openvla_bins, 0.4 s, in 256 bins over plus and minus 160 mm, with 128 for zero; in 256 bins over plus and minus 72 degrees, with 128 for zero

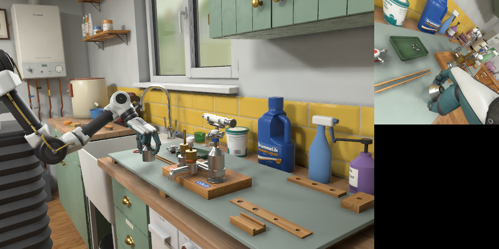R -152 104 1256, 5 98 18, 92 3 -40, 44, tips 15 16 124, 24 74 125, 6 75 125, -10 42 56, -22 42 51. Base. Camera 416, -4 -98 -18

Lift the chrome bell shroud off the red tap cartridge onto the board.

128 140 130 128 128 128 76 128 128 128 128 128 128 128 128 128 128 128 128 128 128 128 128 128 128
